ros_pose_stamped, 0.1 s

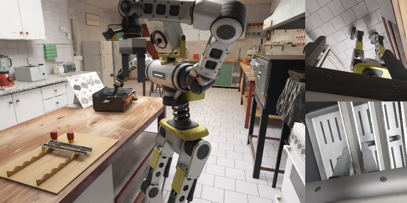R 69 -797 129, 34 -24 -91, -59 -81 -1, 22. L 341 217 427, 0 0 -100, 0 -100 0, 110. Base. Camera 615 837 527, -47 -84 -27, -87 49 -1
right_pose: {position: {x: 0.0693, y: -0.7972, z: 0.1295}, orientation: {x: 0.928, y: -0.304, z: 0.204, w: 0.064}}
right_gripper: {position: 0.0217}
left_pose: {position: {x: 0.3411, y: 0.2166, z: 0.4268}, orientation: {x: 1.000, y: 0.001, z: 0.000, w: 0.000}}
left_gripper: {position: 0.1100}
base: {forward: 0.0000, left: 0.0000, turn_left: 0.000}

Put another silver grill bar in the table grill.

right_pose: {position: {x: 0.0693, y: -0.7973, z: 0.1285}, orientation: {x: 0.928, y: -0.304, z: 0.204, w: 0.064}}
right_gripper: {position: 0.0367}
left_pose: {position: {x: 0.3410, y: 0.2162, z: 0.4270}, orientation: {x: 1.000, y: 0.001, z: 0.001, w: 0.000}}
